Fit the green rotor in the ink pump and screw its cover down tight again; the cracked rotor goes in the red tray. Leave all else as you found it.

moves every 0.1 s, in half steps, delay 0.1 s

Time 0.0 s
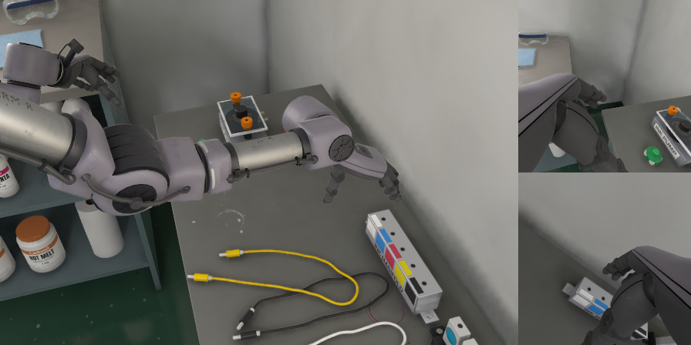C541 R540668431500600500597500526096t515488623i526605624m505606625r484606622l460602603e455601373 L413646496561578518529499404096t515512623i526395624m505394625r484394622l460398603e318587439

hold
Lm500502500
Lm500519499r501511501l500502501
Lm500544485r504542494l505524507
Lm500555462r505563467l511553495
Li500501500m500541456r503550447l512560467
Lm500517469r501522458l507538454
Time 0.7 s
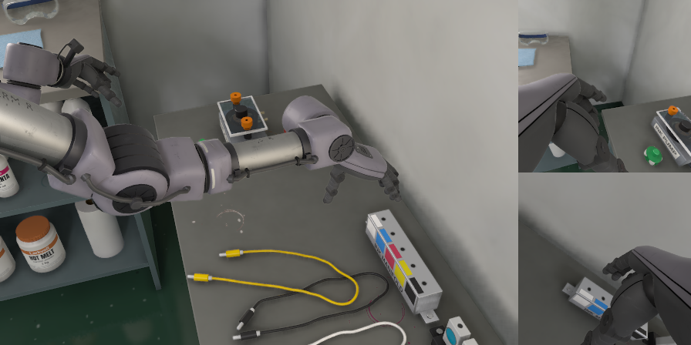C541 R540668431500600500597500526096t515488623i526605624m505606625r484606622l460602603e455601373 L413646496561578518529499404076t515512623i526395624m505448599r489450602l469440606e318587439

Lr500504480l501510466
Li500499500m500501494r500501493l499498485
Li500501501m500500496r500499495l500499494
R504498488502504498500 L514500502500502504500t500497501i499508501r500499496
R511496472502508496500 L534502505498504508500t500493501i499512501
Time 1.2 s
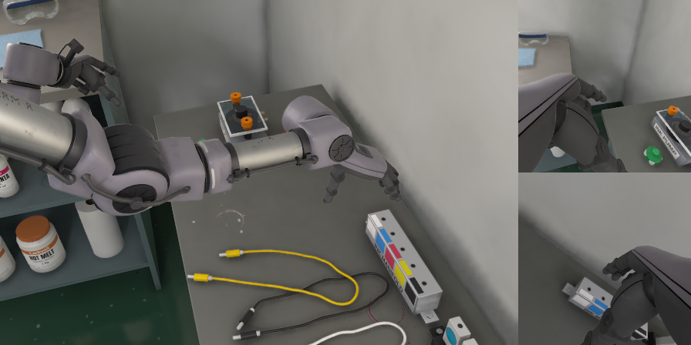C541 R540668431500600500597500526096t515488623i526605624m505606625r484606622l460602603e455601373 L413646496560578518529499404071t515512623i526396625m505457575r489460567l473462561e318587439

R516494451504514492500 L552502506496504512500t500490501i499512500l500500499
R518492437506520490500 L562502506496506514500t500489501i499510500
R513492420506522488500 L566504506495508516500t500490500i499510500
R509490410506524486500 L568504508497508518500t500489500i499511500
R497492404506524486500 L566504508497508518500t500489500i499511500
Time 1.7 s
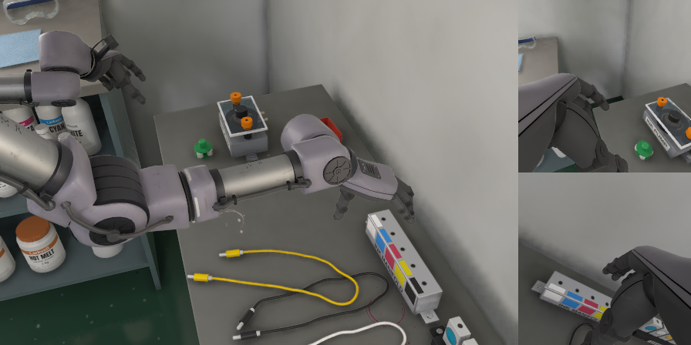C541 R544666414509599505599491510096t515488623i526605624m505606625r484606622l460602603e449607365 L428647498552585512523499403046t515497625i524415626m505456575r489460566l473462560e332600437

R490492398506526486500 L568502508497508516500t500489500i500505500
R478492397504524486500 L568504508497506516500t500490500i500504500
R466490399504522488500 L570504509497506518500t501488499i499515498m500500498r500500499l500500499
R457490406504518490500 L562502508497506516500t500503500i500502500m500500499r500499500l500500499
R451492414502516490500 L552502506498506512500t499503500r500500501l500500501
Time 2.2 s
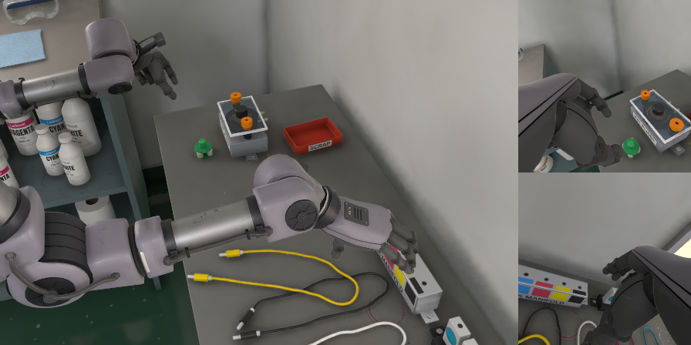C541 R539663388522597507597479488096t515488623i526605624m505606625r484606622l460602603e433616350 L446649500538592506517500401022t516480624i522431625m505456574r489460566l473462559e355614438

R447494424502514492500 L534502503500504508500t499501500m500500501r500500501l500500501
R448494436502512494500
R454494448502508496500
R461496463500506498500 L498500500500500500500
R475498477
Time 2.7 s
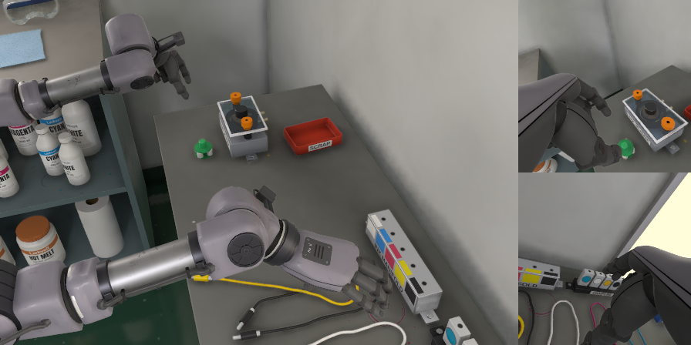C541 R526661370529596506594473477096t515488623i526605624m505606625r484606622l460602603e416619336 L451649500534594505515500401027t515482624i523425626m505456574r489460566l473462560e365617439

hold
R498500498500500500500
hold
hold
B505501500
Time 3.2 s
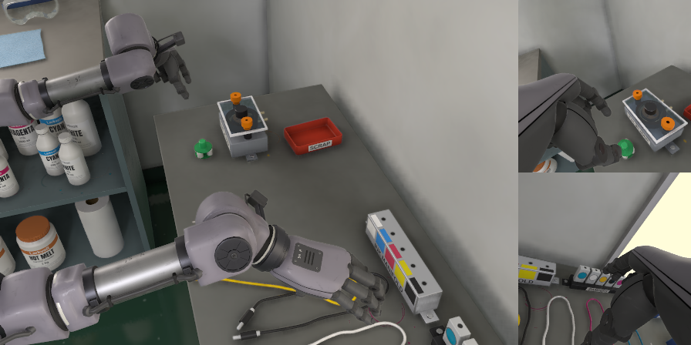C541 R524661368529595506593473476096t515488623i526605624m505606625r484606622l460602603e413619333 L451649500534594505514500401026t515482624i523425626m505456574r489460566l473462560e365617439

B518503500
B533505500
B542507500
B541507500
B532505500
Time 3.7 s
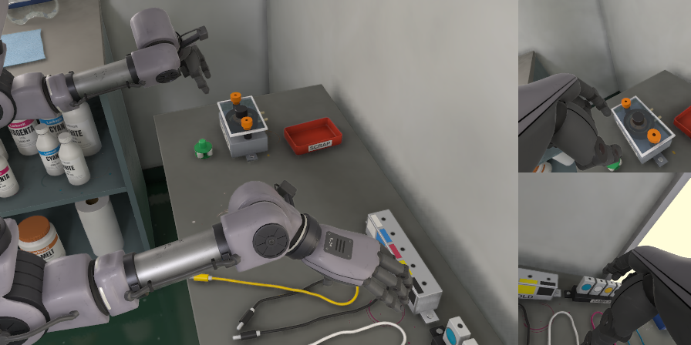C541 R537661374529595506593473476096t515488623i526605624m505606625r484606622l460602603e423619338 L464649506534594505514500401026t515482624i523425626m505456574r489460566l473462560e376617443

B515502500
hold
hold
hold
hold
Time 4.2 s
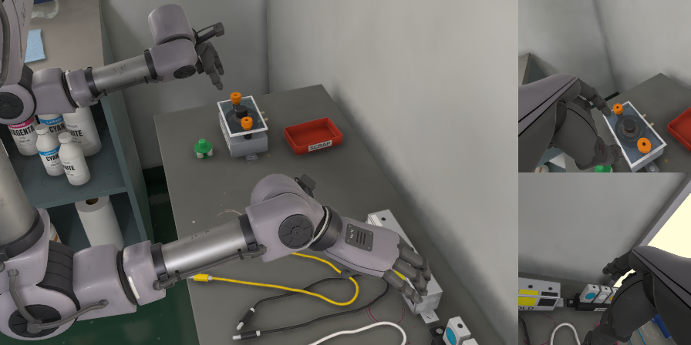C541 R542661377529596506593473476096t515488623i526605624m505606625r484606622l460602603e431619342 L470649508534594505514500401026t515482624i523425626m505456574r489460566l473462560e384617447

hold
L502502500500512502500t500501500
L504504502500528502500
L506504504500542504500
L508504504500554506500
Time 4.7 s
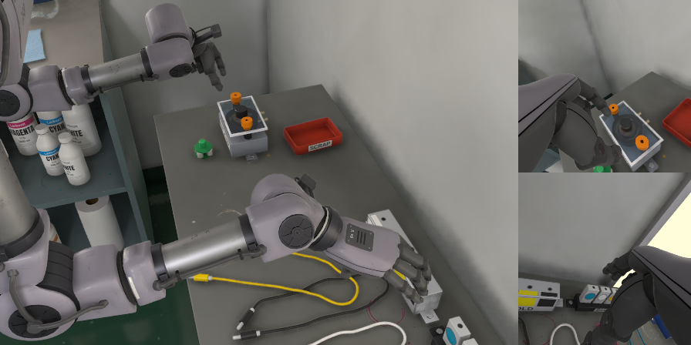C541 R542661377529595506593473476096t515488623i526605624m505606625r484606622l460602603e431619341 L470650508533594500501500400027t515483624i523425626m505456574r489460566l473462560e381616449

L512506504502560506500
L512506506502562506500
L510508504502564506500
L510506504502564504500
L512506502502562504500
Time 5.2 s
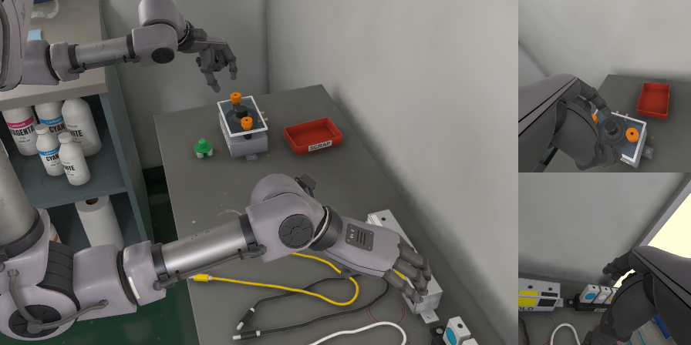C541 R542661377529595506593473476096t515488623i526605624m505606625r484606622l460602603e431619341 L473652509523596486448500415027t515483624i523425626m505456574r489460566l473462560e371612467

L512506504504562504500
L512508502504562504500
L512508502504562504500
L512506502506562502500
L512506502506562502500
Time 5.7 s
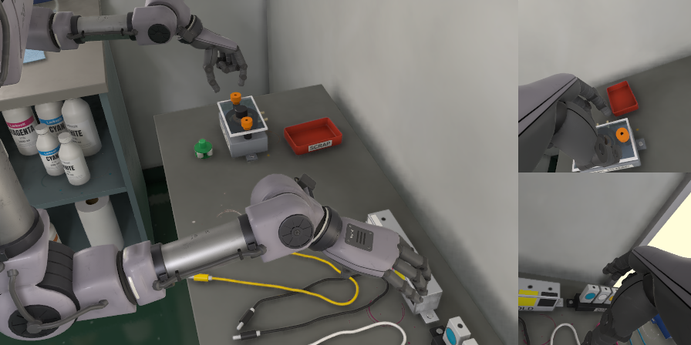C541 R542661377529595506593473476096t515488623i526605624m505606625r484606622l460602603e431619341 L476654509509598481410500457027t515483624i523425626m505456574r489460566l473462560e369604489

L512508502506562502500
L514506502506564500500
L512506502506564500500
L510506500504562500500
L510508500504562498500
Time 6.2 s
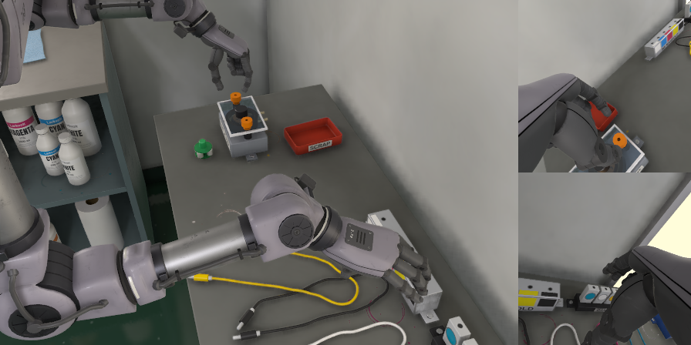C541 R542661377529595506593473476096t515488623i526605624m505606625r484606622l460602603e431619342 L478656510498599485401500513027t515483624i523425626m505456574r489460566l473462560e376598502

L512508500506562498500
L510508500506564498500
L510506498504562496500
L510506500504564496500
L510508500504564496500
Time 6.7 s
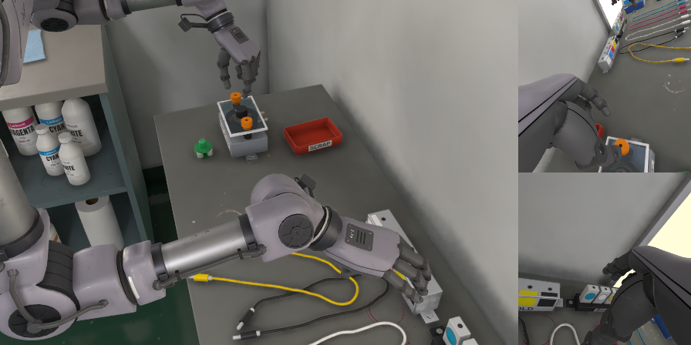C541 R542661377529595506593473476096t515488623i526605624m505606625r484606622l460602603e431619342 L480658510494600492424500565027t515483624i523425626m505456574r489460566l473462560e390601505

L510508500504562496500
L510508500504562494500
L510506500504562494500
L508506500502562494500
L508508500502562496500
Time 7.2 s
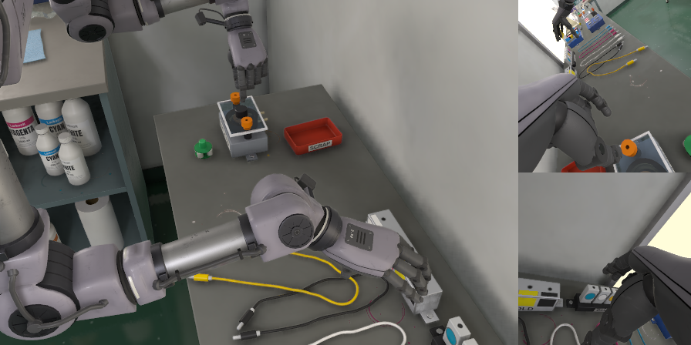C541 R542661377529595506593473476096t515488623i526605624m505606625r484606622l460602603e431619342 L483660511497600499472500596027t515483624i523425626m505456574r489460566l473462560e408605501

L508508502502556496500
L506506500500544496500
L504504502500530498500
L502502500502516500500
hold
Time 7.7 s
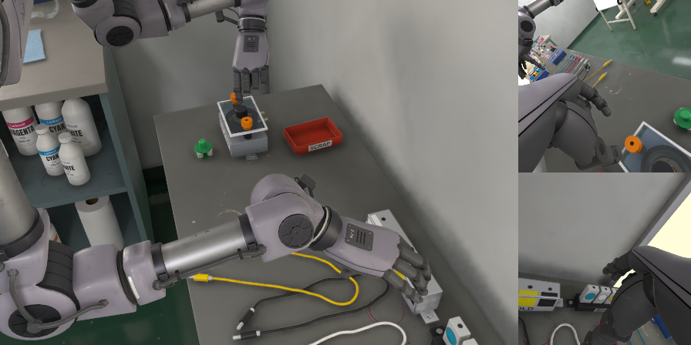C541 R542661377529595506593473476096t515488623i526605624m505606625r484606622l460602603e431619342 L485661511500600499513501599027t515483624i523425626m505456574r489460566l473462560e423606495

L500500500500500500500
hold
hold
L500520500500504500500
L500540502500508500500
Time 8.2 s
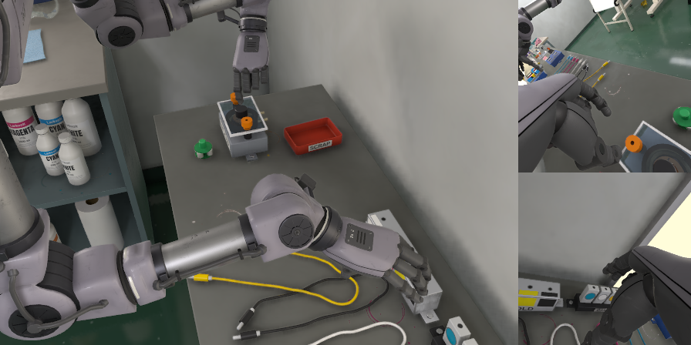C541 R542661377529595506593473476096t515488623i526605624m505606625r484606622l460602603e431619341 L485661511500600500514500599027t515483624i523425626m505456574r489460566l473462560e424606495

L500552500500512500500
L500558502502514500500
L500560502502512500500
L500558502502512500500
L500546502
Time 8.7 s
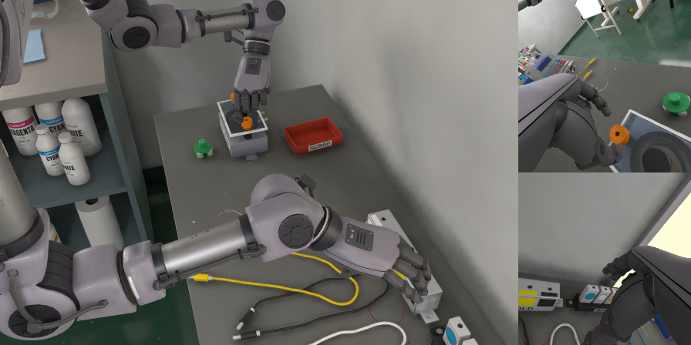C541 R542661377529595506593473476096t515488623i526605624m505606625r484606622l460602603e431619342 L485676511500600500524500597027t515483624i523425626m505456574r489460566l473462560e432606491

L500534500500504498500
L500518500
hold
hold
hold
Lt500498500i500502500
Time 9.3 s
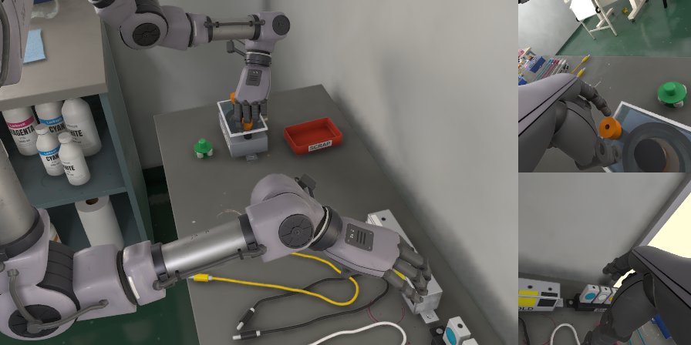C541 R542661377529595506593473476096t515488623i526605624m505606625r484606622l460602603e431619341 L485682511501600500527500596027t515483624i523425626m505456574r489460566l473462560e437604489

Lt500495500i499505500
hold
Lt500495500i499505500
Lt500496500i499505500
Lt500496500i499505500
Lt500496500i499506500
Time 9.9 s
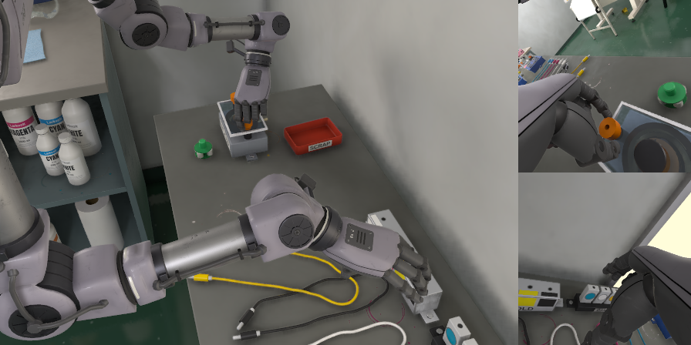C541 R542661377529595506593473476096t515488623i526605624m505606625r484606622l460602603e431619341 L485682511501600500527500596018t515477624i522432626m505456574r489460566l473462560e437604489

Lt500496500i500501500
Lt500496500
Lt501493498i499510497r500500499l500500499
Lt502478493i498526490m500500497r500500497l500500498
Lt504465485i497538480l500500497
Lt505461482i496540477m500500497r500500497
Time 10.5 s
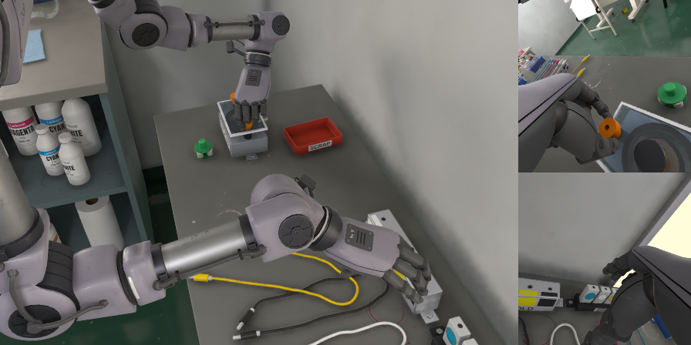C541 R542661377529595506593473476096t515488623i526605624m505606625r484606622l460602603e431619341 L485683511500600500527500596011t514472624i522436626m505456573r489460565l473462558e437604489

Lt507461482m500500497r500500497l500500498
Lm500500497r500500497l500500498
L504500500500498500500t510462482m500500497r500500497l500500498
L504500500500494500500m500500497r500500497l500500498
L504500500500488500500
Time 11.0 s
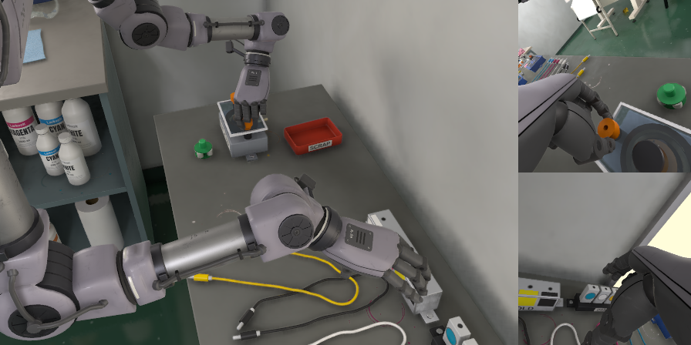C541 R542661377529595506593473476096t515488623i526605624m505606625r484606622l460602603e431619341 L484683512500600500526500597009t511470623i522436625m505456568r489460560l473462555e437604489

L504500500502480500500t511463482i497540477m500500497r500499497l500499498
L504498500502466498500
L504498502500452498500m500500497l500499498
L502500504500428498500m500499498r500499499
L502500504500406498500
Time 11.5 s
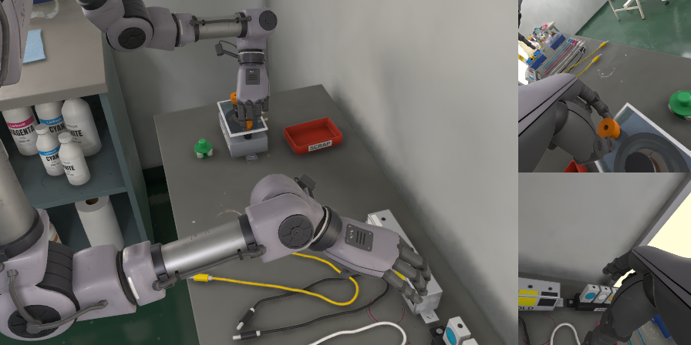C541 R542661377529595506593473476096t515488623i526605624m505606625r484606622l460602603e431619341 L485683512499600500495500600009t512470623i522436625m505456564r488459557l473461552e430606491

L500500504500396498500t511463482m500499499r500498499l500499499
L500500504500394498500
L500500504500394498500
L498500504502394498500
L496500504502392498500
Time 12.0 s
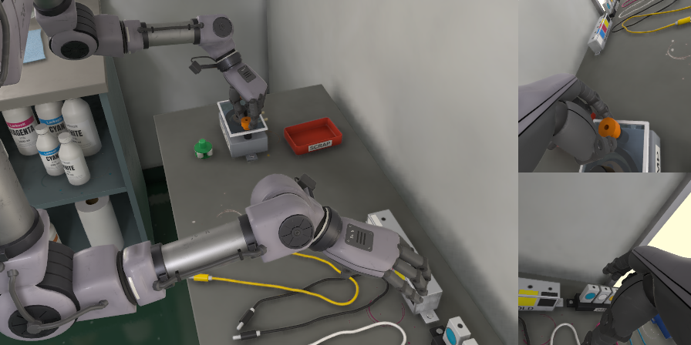C541 R542661377529596506593473476096t515488623i526605624m505606625r484606622l460602603e431619341 L485683512499600500416499555010t513471624i522436625m505455563r488457555l472460551e401610492

L496500502502392498500
L496500502502394498500
L496500502502396500500
L496500500502394500500
L496500500502394500500
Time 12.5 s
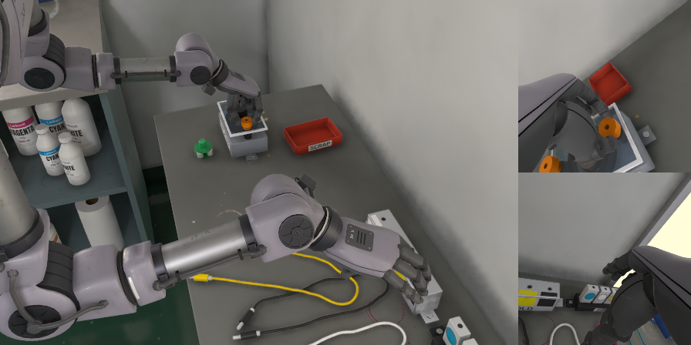C541 R542661377529595506593473476096t515488623i526605624m505606625r484606622l460602603e431619341 L484682513500600499408500461010t514471624i522436626m505455563r488457555l472460551e389616473

L496500498502396500500
L498500498502394502500
L498500498502394502500
L498500498500394502500
L498500498500392500500
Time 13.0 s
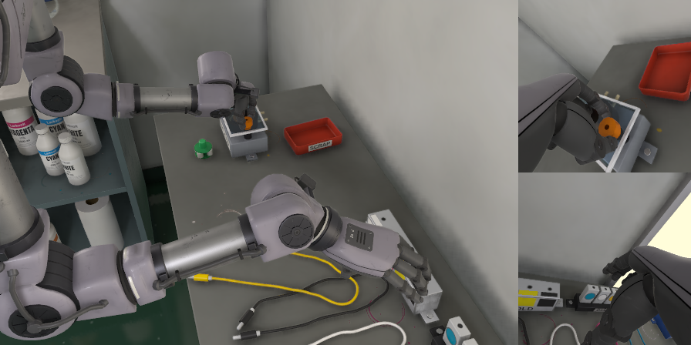C541 R542661377529595506593473476096t515488623i526605624m505606625r484606622l460602603e431619342 L483682512501600500479500402010t514471624i522436626m505455563r488457555l472460551e402619456

L500500498500394502500
L500500498500394502500
L500498498500394502500
L500498498500396502500
L502500498498400502500
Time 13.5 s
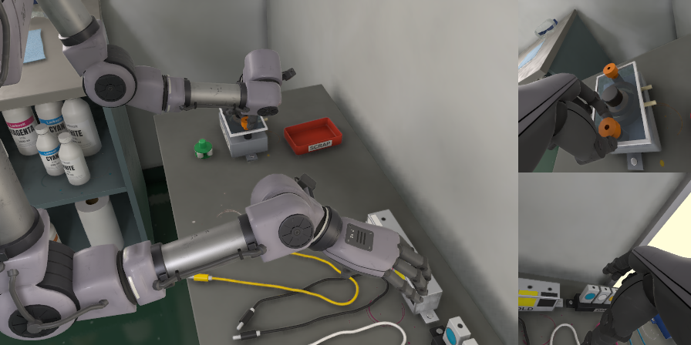C541 R542661377529595506593473476096t515488623i526605624m505606625r484606622l460602603e431619342 L483682511501600501569500428010t514471624i522436625m505455563r488457555l472460551e427616457

L502498498498416500500
L500498500500438500500
L500498500500468500500
hold
hold
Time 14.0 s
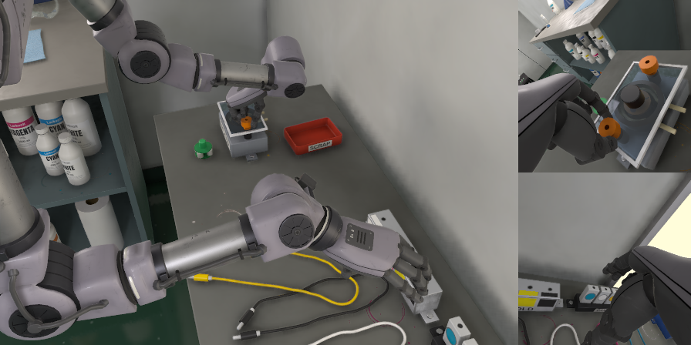C541 R542661377529595506593473476096t515488623i526605624m505606625r484606622l460602603e431619341 L484682511500600501597500477010t514471624i522436625m505455563r488457555l472460551e442609466

hold
Lt508470488i498532485
Lt503489497i499512496
L500500500500502500500t500501500i500499500
L500500500500504500500
L500500500500506500500i500499500
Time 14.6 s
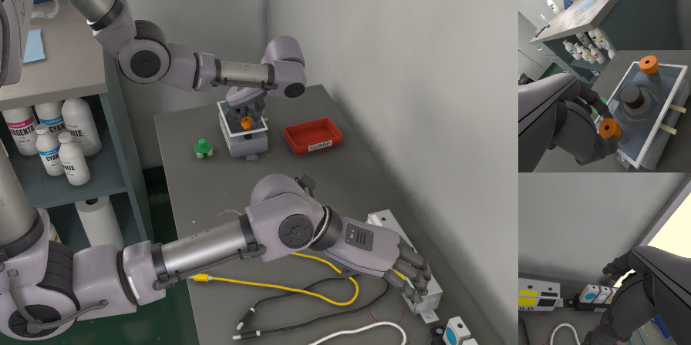C541 R542661377529595506593473476096t515488623i526605624m505606625r484606622l460602603e431619341 L484682511500600501597500475014t514473624i522435626m505455563r488457555l472460551e442609466

L500500500500510500500t500500499
L500500500500526500500t500502500i500498500
L498500500500548500500t501506500i501494500m500501503r500501503l500501502
L498502500500574500500t501507500i501492499m500502507r500503506l500501504
L498502500500594500500t501504501i500496500m500502507r500503506l501502505
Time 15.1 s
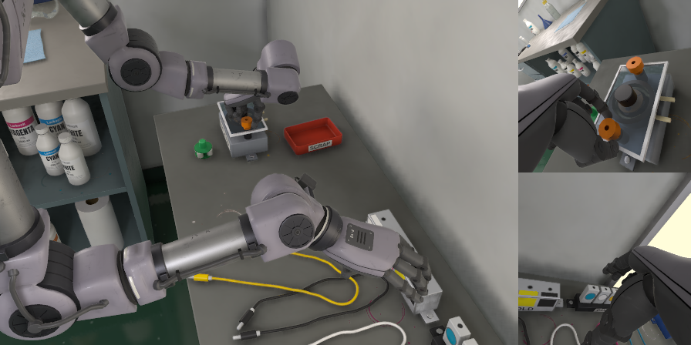C541 R542661377529595506593473476096t515488623i526605624m505606625r484606622l460602603e431619341 L484682511500600500587500450019t514477624i523430626m505456564r488458557l473461552e438612463

L496500502500604500500m500501507r500502506l500501505
L496500502500606500500i500501500m500500505r500500505l500501504
L498500502502606498500l500500503
L500500504502608498500m500499502r500500502
L498500504500606498500
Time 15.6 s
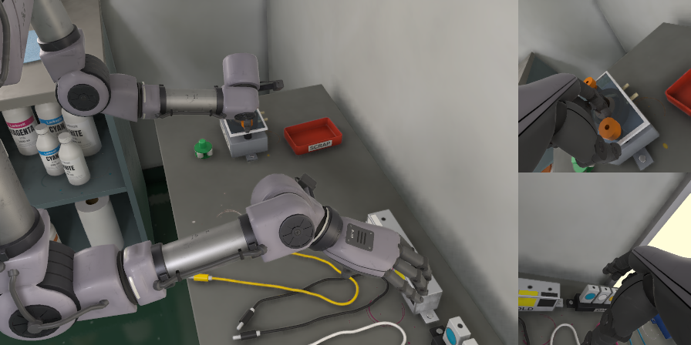C541 R542661377529595506593473476096t515488623i526605624m505606625r484606622l460602603e431619341 L483682512500600500510500400023t515480625i523428625m505457573r489460565l473463559e415619454

L502500504500606498500
L502500502500606498500
L502500502500606498500
L502498504498608498500
L504498504498606498500
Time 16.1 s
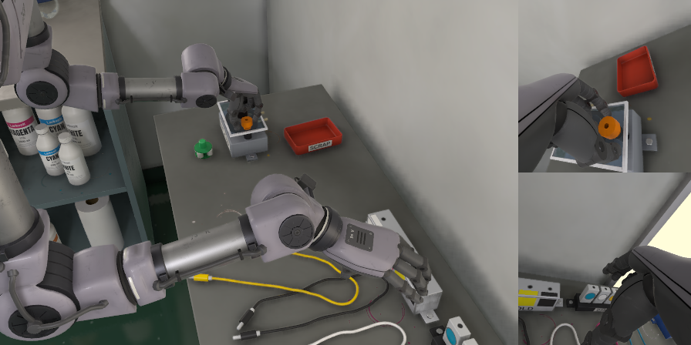C541 R542661377529595506593473476096t515488623i526605624m505606625r484606622l460602603e431619341 L483682512499600501423500436023t515480625i523428625m505456574r489460566l473462559e394618461

L504498504498608498500
L504498502498606500500
L506498500498606500500
L506498500496608500500
L506498498496606500500
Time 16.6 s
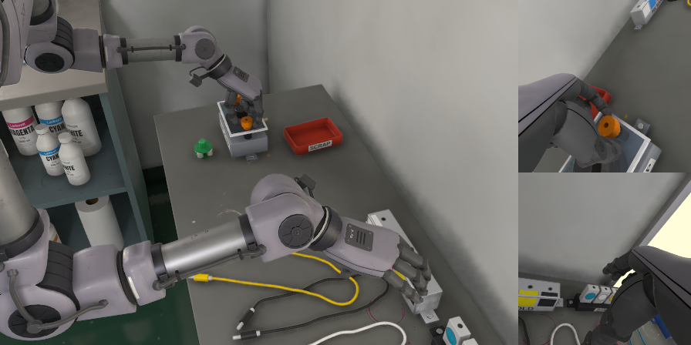C541 R542661377529595506593473476096t515488623i526605624m505606625r484606622l460602603e431619341 L484683513499600502404499529023t515480625i523428625m505456574r489460566l473462559e391613484

L504498498496606500500
L504496496496608500500
L504496498498608502500
L504498496498604502500
L502498494498604502500
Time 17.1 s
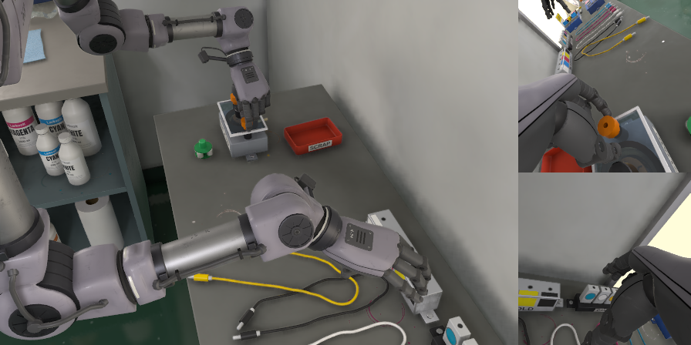C541 R542661377529595506593473476096t515488623i526605624m505606625r484606622l460602603e431619342 L485683512501600502470499595023t515480625i523428625m505456574r489460566l473462559e415609494

L500496496498586502500
L500496496498564504500
L500498498500534504500
hold
hold
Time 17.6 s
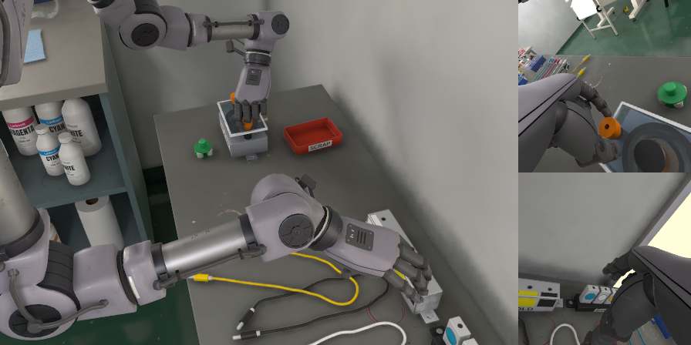C541 R542661377529595506593473476096t515488623i526605624m505606625r484606622l460602603e431619342 L485682512501600500527500596023t515480625i523428625m505456574r489460566l473462559e437604489

Lt500497499i500501500
Lt500493499i499504500
L500500500500498500500t500494500
Li499504500
L500500500500494500500t500497500i499504500
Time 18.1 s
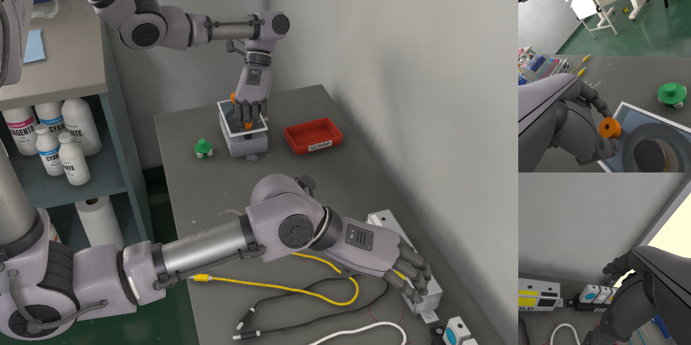C541 R542661377529595506593473476096t515488623i526605624m505606625r484606622l460602603e431619341 L485682512500600500526500597015t515474624i522431625m505456574r489460566l473462559e437604489

L500500500500488500500
L500500502500472500500t501491498i499509498m500500498r500500498l500500499
L500500502500452500500t502484495i499515495m500500497r500500497l500500497
L500500502500426500500t502481494i498519493m500500497r500500497
L500500504500406498500m500500497r500500497
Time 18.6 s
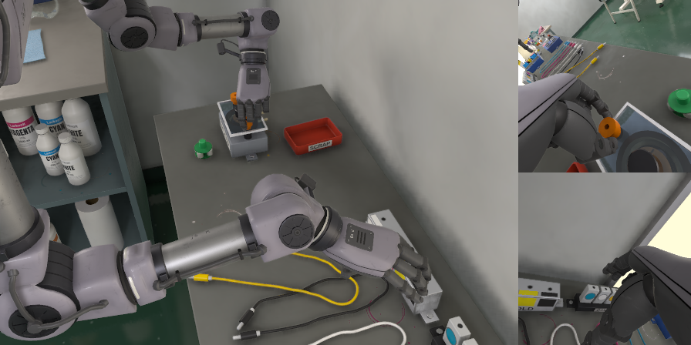C541 R542661377529595506593473476096t515488623i526605624m505606625r484606622l460602603e431619341 L485682512500600501499499600011t514471624i522434625m505456572r489460564l473462557e431606491

L498500504500396498500t504481494i499519493m500500497r500500497l500500498
L498498504500392498500m500500497r500500497l500500498
L498498504500394498500m500500497r500500497l500500498
L498500504500392498500t505482495m500500497r500499497l500499498
L498500504500394498500i499518494m500500497l500499498
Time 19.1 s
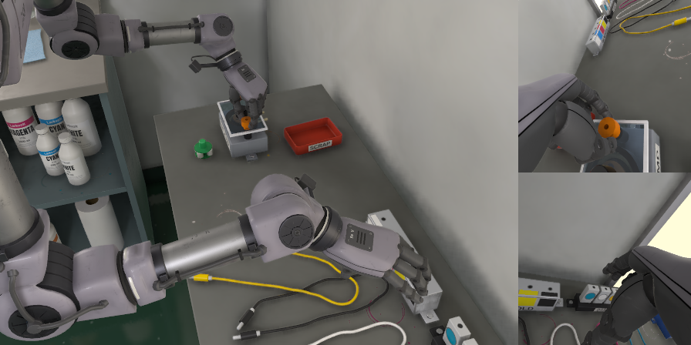C541 R542661377529596506593473476096t515488623i526605624m505606625r484606622l460602603e431619341 L484682512499600500418499557010t513471624i522434625m505456567r489460559l473462554e401610492

L496500502502394498500
L496500500502394498500t504484495i499517494m500500497r500499498l500499498
L496500500502394498500t504486496i499516495m500499498
L496500500502394500500t503487497i499514496r500499499
L498500498504392500500t503488497m500499499r500499499l500499499
